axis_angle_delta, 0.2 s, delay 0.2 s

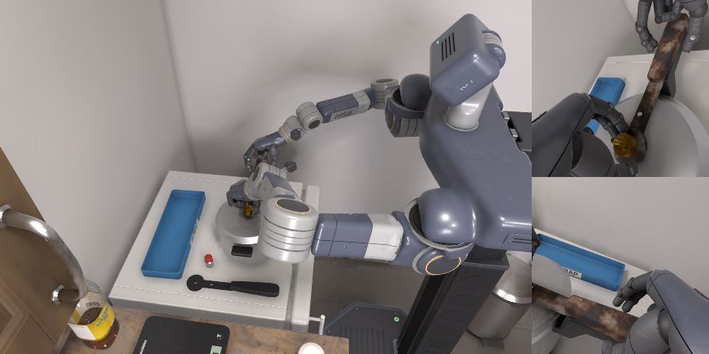R 501 -229 1005, 17 35 -92, 98 -4 17, 44, tips 15 17 124, 24 76 126, 6 77 125, -10 40 66, -21 39 60. L 504 -48 1013, -1 0 -100, -77 64 1, 37, tips 15 -21 124, 24 -73 126, 6 -73 126, -10 -40 66, -21 -39 60. Base. Camera 312 736 1894, 13 -72 -68, -99 -15 -2

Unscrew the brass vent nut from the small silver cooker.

right position: 0.0 0.0 0.0; gripper: 4.4; thumb: 0.0 -0.1 -0.1; index: 0.0 0.0 0.0; middle: 0.0 0.0 0.0; ring: 0.0 0.0 0.0; little: 0.0 0.0 0.0
left position: 0.2 -0.1 0.0; rotation: -0.02 0.00 -1.00 27.7; gripper: 3.7; thumb: 0.0 0.0 0.0; index: 0.0 0.0 0.0; middle: 0.0 0.0 0.0; ring: 0.0 0.0 0.0; little: 0.0 0.0 0.0
base: 0.0 0.0 0.0
